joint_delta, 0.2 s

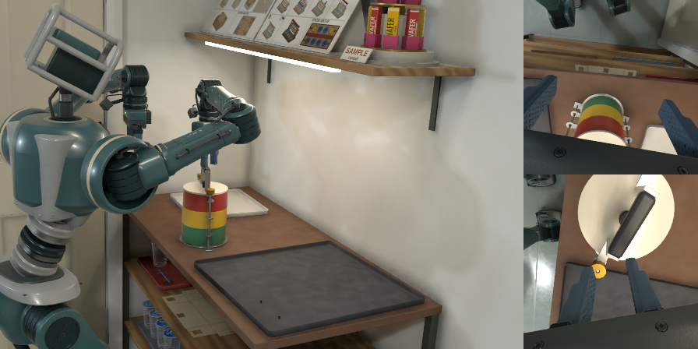R joints 111 18 -92 85 -71 97 -32, 464 -42 261, 0 -2 -100, 99 17 0, 33. L joints 113 29 -74 121 -58 101 -108, 281 72 296, -1 0 -100, 43 90 0, 110. Torso joints 368. Base. Camera -782 -1447 725, 70 67 -26, 70 -71 5

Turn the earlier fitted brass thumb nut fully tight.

R486528523536484517303500 B500500500
